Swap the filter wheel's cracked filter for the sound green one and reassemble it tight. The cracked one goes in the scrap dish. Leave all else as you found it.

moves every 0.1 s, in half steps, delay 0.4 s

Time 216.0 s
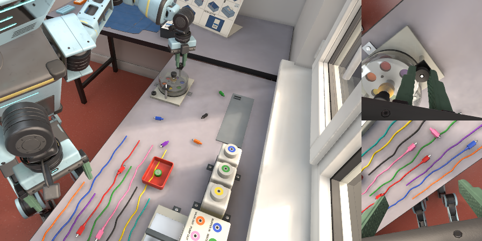C547 R443639318499600500426499433110e374593286 L512665488500600500599500512019e440595511

L502500500500618500500
L504500500500616500500
L504500500500616500500e500520504
L504500500500618500500
L504500498500616498500
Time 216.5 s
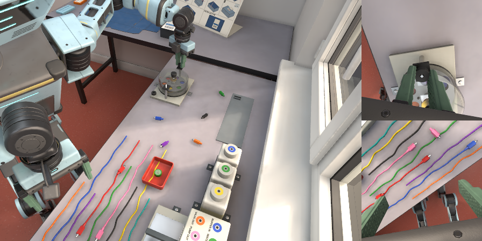C547 R443638318499600500426500433110e374593286 L512665489500600500555500416019e440600513

L504500498498618498500e500516504
L504500498498618500500
L504500498498618500500e502516502
L504500496498618498500
L504500496498618498500e500516502
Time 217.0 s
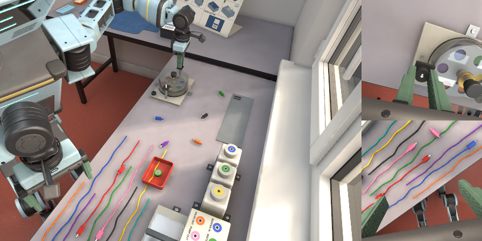C547 R443638318499600500426500433110e374593286 L512665489500600500450500413019e440604514

L502500496498618498500
L502500496498618500500e502514502
L502500496500616500500
L502500496498618500500e500512502
L502500496498618500500
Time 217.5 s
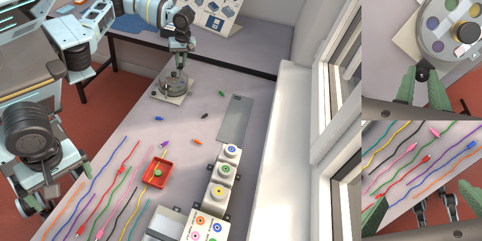C547 R443638318499600500426499433110e374593286 L512665489500600500400500506019e440608514

L500500496500618500500e498512502
L500500496500618498500
L500500496498608500500
L500500498498568500500
L500500498498524500500
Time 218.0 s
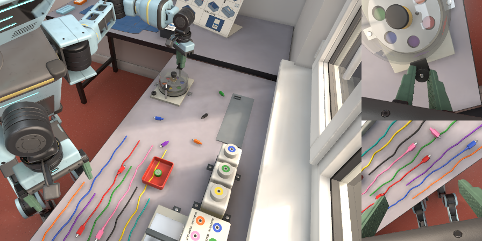C547 R443638318499600500426499433110e374593286 L512665489500600501461499592019e440611515

hold
hold
L500500498500450500510e500504500
L500500498500402500500
L500500498498384500500e500496500
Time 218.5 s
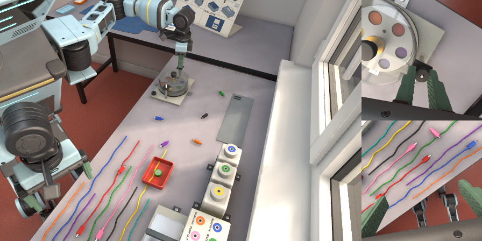C547 R443638318499600500426499433110e374593286 L512665489500600500512500599019e440611515

L500500500498382500500
L500500502500384500500e498494500
L500500502500382500500
L500500500500384500500
L500500500500382502500e502490498
